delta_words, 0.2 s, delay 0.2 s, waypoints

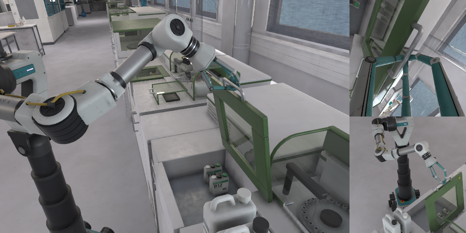R 198 292 765, 74 64 20, 62 -77 16, 5, tips 0 -14 198, 4 -5 197, -2 -6 198. Base. Camera 1628, -2 47 88, 100 4 0

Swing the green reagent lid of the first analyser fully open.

R right 50 up 14 away 12 cw 1 open 54t500534485i460484475m541483473 B500500500
